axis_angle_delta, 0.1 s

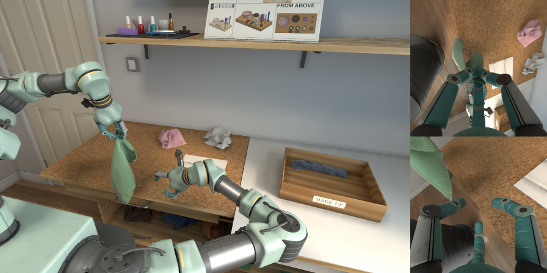R 485 -100 93, 31 76 -57, 40 -65 -64, 55, tips 0 -35 147, 31 18 147, -31 18 147. L 473 60 285, 35 6 -94, 88 32 35, 0, tips 0 6 147, 6 -3 148, -10 -6 149. Base. Camera -141 -421 666, 85 22 -47, 25 -97 1

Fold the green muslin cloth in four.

right position: -1.0 0.3 -2.1; rotation: -0.43 -0.69 0.58 8.6; gripper: 5.5; thumb: 0.0 0.0 0.0; index: 0.0 0.0 0.0; middle: 0.0 0.0 0.0
left position: -0.6 0.0 -0.5; rotation: -0.51 0.40 0.76 0.6; gripper: 0.5; thumb: 0.0 -1.4 -0.8; index: -1.6 0.9 -1.1; middle: 2.0 1.2 -1.3
base: 0.0 0.0 0.0
